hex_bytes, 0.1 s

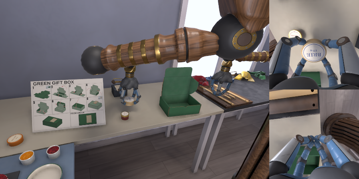R 642 492 1000, 0 100 0, -52 0 -85, 6, tips 0 -13 179, 13 0 179, 0 13 179, -13 0 179. L -21 536 936, -1 100 0, -84 -1 54, 83, tips 0 50 178, 52 0 178, 0 -53 179, -51 0 179. Base. Camera 632, 2 44 90, 100 -4 0

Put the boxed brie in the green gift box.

800800800800800800FB08008008008008008008008008008008008007A26F47948038007EFA5F800800800800800800800800800800800800800800800
